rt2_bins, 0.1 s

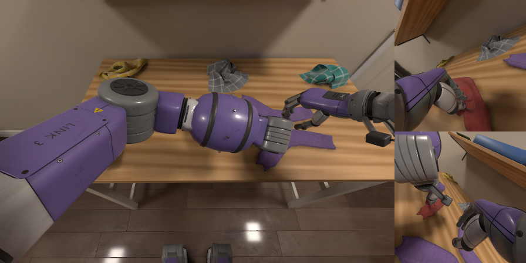R 431 -275 933, 14 11 -98, 76 63 18, 26, tips 15 26 124, 21 67 125, 4 68 125, -12 68 122. L 459 -87 846, 18 11 -98, -77 -61 -21, 0, tips 13 -38 124, 22 -49 125, 2 -48 125, -12 -47 122. Base. Head 0 57. Camera 153 0 1308, 54 0 -84, 0 -100 0

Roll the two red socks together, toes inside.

0 128 128 128 128 128 128 185 128 128 128 128 128 128 128 128 128 128 128 128 127 127 127 129 129 127 255 128 128 128 128 128 128 128 128 128 128 128 128 128 128 128 128 128
